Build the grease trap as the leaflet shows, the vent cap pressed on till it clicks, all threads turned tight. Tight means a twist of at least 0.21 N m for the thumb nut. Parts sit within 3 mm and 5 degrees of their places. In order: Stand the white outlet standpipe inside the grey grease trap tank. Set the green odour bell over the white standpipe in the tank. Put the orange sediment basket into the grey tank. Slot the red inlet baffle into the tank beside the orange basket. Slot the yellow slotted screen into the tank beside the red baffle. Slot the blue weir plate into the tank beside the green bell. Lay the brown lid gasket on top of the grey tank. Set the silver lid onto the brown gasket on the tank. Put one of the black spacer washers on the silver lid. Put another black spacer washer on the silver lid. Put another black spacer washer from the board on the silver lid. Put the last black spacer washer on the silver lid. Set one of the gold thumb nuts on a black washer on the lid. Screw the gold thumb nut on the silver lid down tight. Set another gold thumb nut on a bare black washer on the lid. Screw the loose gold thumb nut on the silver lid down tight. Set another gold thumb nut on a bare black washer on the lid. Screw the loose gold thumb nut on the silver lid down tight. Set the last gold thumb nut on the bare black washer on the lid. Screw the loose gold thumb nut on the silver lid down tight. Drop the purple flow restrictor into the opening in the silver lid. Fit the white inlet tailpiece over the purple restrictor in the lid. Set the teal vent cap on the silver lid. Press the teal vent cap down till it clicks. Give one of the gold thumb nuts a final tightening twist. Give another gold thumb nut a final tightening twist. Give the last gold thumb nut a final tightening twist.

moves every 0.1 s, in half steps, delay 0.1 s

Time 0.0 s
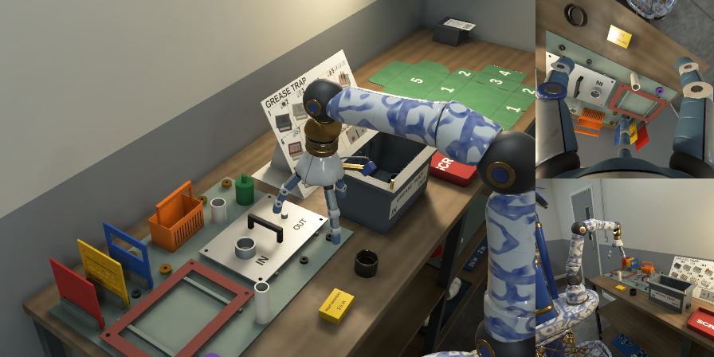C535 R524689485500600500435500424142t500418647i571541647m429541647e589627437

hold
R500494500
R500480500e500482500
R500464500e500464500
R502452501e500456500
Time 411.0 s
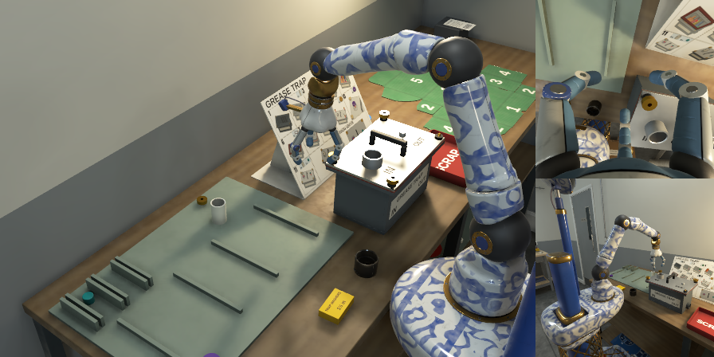C535 R524708566492599508580502560077t500454647i541524646m460523646e585620507

R395498500519480513500t500499500m499500500e471516511
R397500506520480515500e469520515
R396502509519480516500
R395500507520480515500
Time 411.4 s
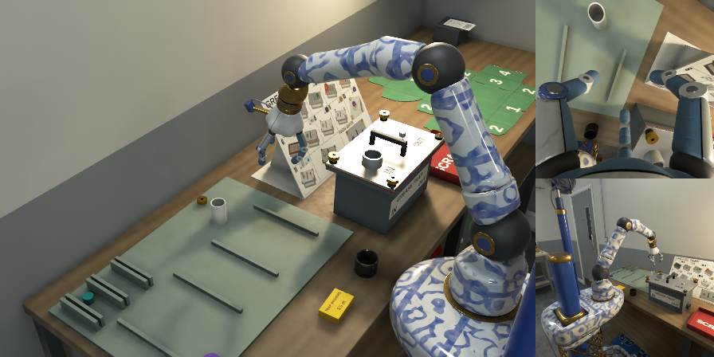C535 R501708567480596519570501571079t500452647i541524647m459524647e578623509

R396500509520480515500
R396502509520480515500
R398504511520480515500
R397510513520480515500
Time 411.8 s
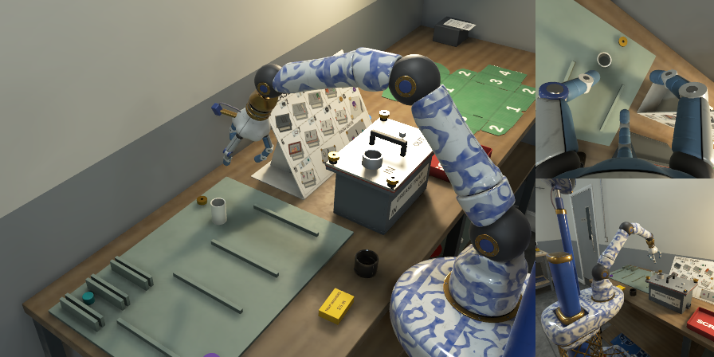C535 R478708569467590528559496581079t500452647i541524647m458524646e568630511

R402522517520482515500
R417548524518484512500
R433570530517488510500
R448584534513492508500
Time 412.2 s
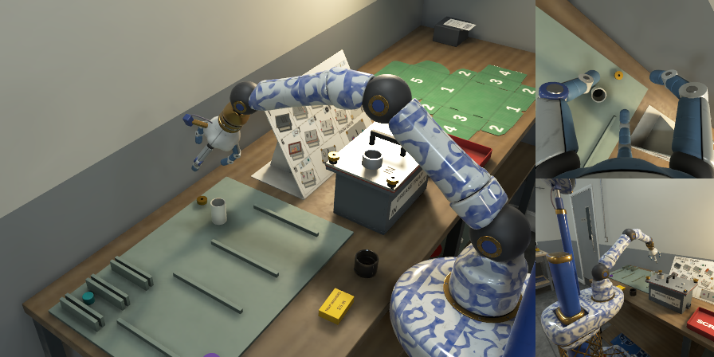C535 R458715573456583534548490587079t500452647i541524647m458524646e557641513

R458592534512492506500
R464596535512492506500
R467590533511494505500
R479576522
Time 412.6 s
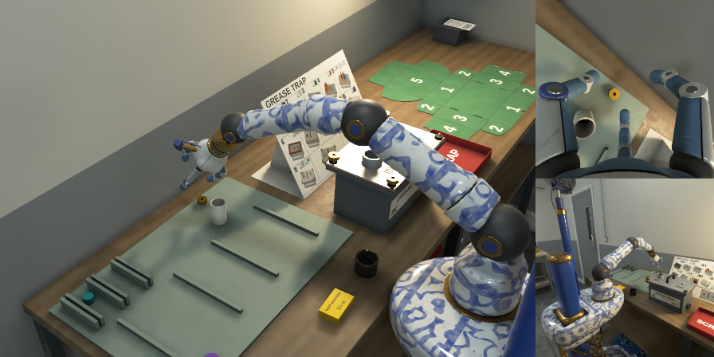C535 R449734580451578538544485589079t500452647i541524647m458524646e548657517

R494560512504498502500
R502532506
hold
R500502500
